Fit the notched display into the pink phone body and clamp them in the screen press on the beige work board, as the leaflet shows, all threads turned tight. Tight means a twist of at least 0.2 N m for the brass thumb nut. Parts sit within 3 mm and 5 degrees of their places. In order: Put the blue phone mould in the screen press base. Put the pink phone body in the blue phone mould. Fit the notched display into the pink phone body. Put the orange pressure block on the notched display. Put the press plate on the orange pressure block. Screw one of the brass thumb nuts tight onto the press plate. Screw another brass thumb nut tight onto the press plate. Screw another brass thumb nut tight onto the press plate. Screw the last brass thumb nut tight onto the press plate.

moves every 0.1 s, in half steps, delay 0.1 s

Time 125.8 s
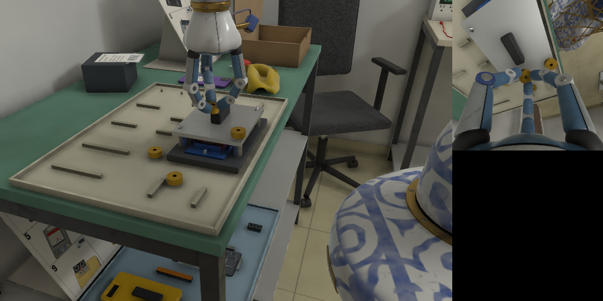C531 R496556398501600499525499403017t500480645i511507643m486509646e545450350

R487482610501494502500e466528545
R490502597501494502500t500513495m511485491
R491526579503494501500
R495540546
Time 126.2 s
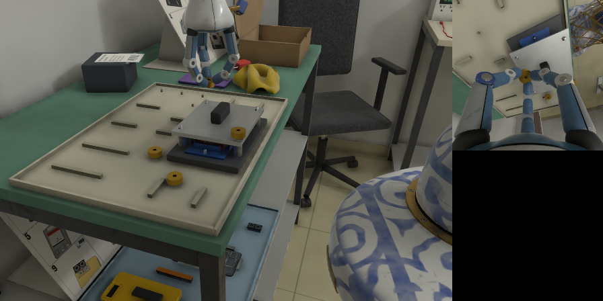C531 R494557419500600499530499405017t500479646i510507643m485508645e537457361

R499542516t500515493i493494495
R498526501
hold
hold
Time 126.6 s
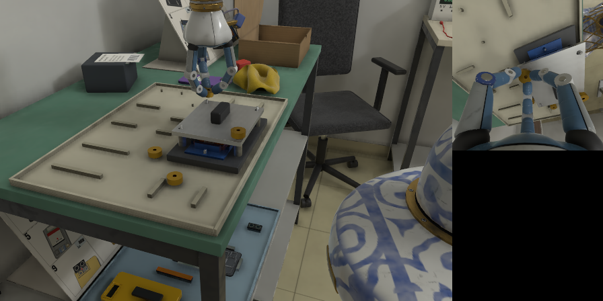C531 R494563422500600500530500405017t500479646i510507643m485508645e535460363

Rt500514494i494494496m511486492
hold
hold
hold
R497484504499500498500
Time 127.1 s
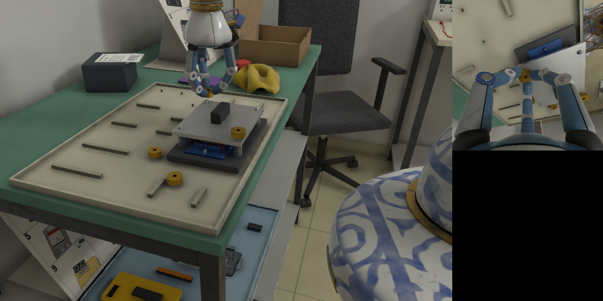C531 R494563421500600500530500405017t500479646i510506643m485508645e535460363

R488474512499500494500
R464498532500498480500t500515493i495493496m510486492
R441534554501498469500
R431558561501500464500
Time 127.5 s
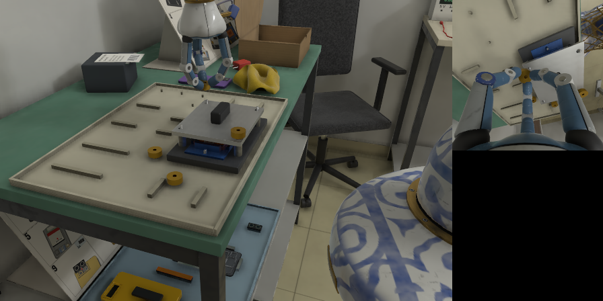C531 R489561426510600500531497405017t500479646i511506643m485508645e526470368

R439562555502500466500
R461554536501500478500
R482544519502500490500
R496524506
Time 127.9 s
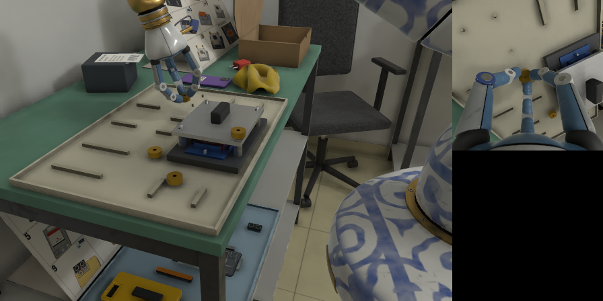C531 R479573436530595499530490405018t500479646i511505643m485508645e513494378

R498508501
hold
hold
Ri495495497
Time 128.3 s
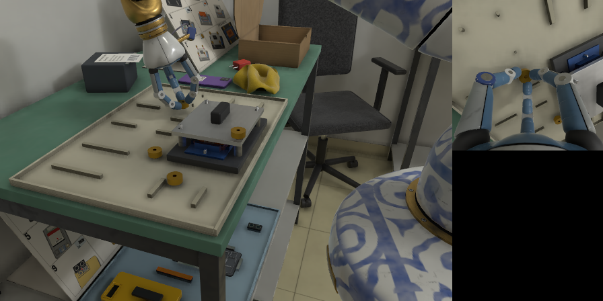C531 R479575436530595500530491405018t500479646i511505643m485508645e513495378

hold
hold
R500506500t500522489i488491492m516482487
R501514497t500523488i486490490m518481485
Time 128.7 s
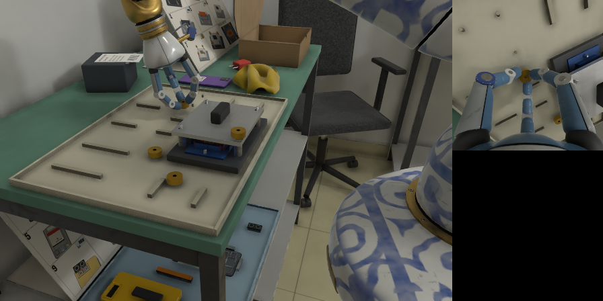C531 R479576436530595501530491405017t500480646i511505644m485508645e513495378

R501516497t500520490i490492493m515482488
R499514498t500513493i490493493m512490492
Rt500504499i496497498m505497498
Rt500498500i500500499m500501500
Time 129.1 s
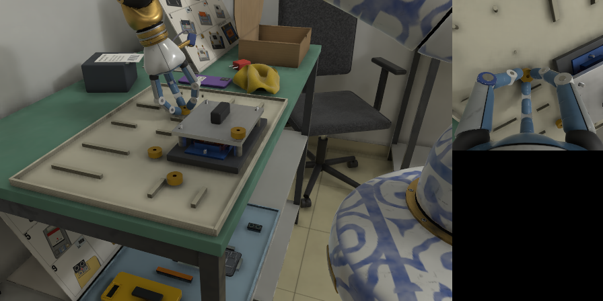C531 R479578436530595501530491405017t500482645i513506645m485506645e513496378

Rt500498500m499501500
Rt500498500i501501500m498501500
Rt500498500i502502500m498501500
Rt500494500i507505501m495504500
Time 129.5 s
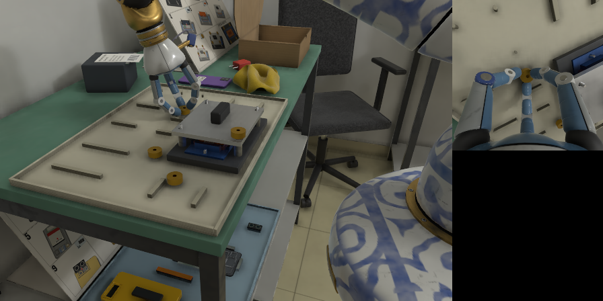C531 R479579436530595501530491405021t500479645i514506644m483508645e513496378

Rt500494501i509507502m494505501
hold
Rm497503501
hold
